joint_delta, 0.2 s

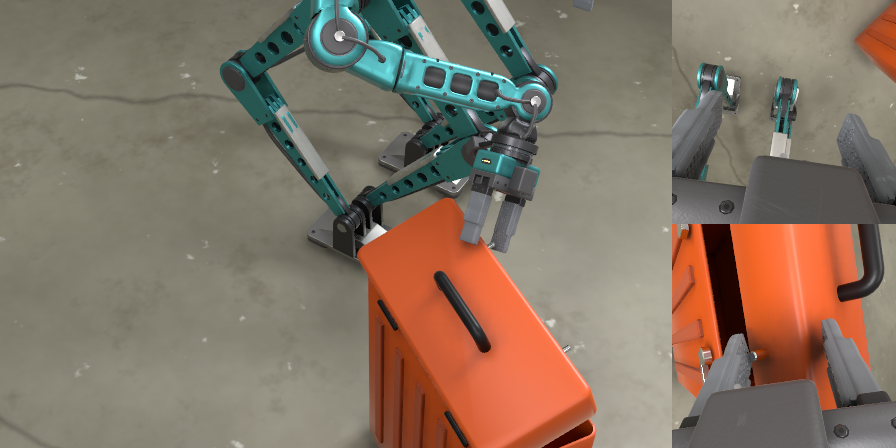R joints 22 40 -48 83 1 -94 55, 431 -435 540, 13 -73 -67, -39 -66 64, 58. L joints 80 2 -82 87 80 -97 83, 404 -72 763, 0 0 -100, 0 -100 0, 94. Torso joints 22. Camera 895 -1432 1725, -41 55 -73, 82 57 -3

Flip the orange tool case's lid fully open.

R446582567599568546523498
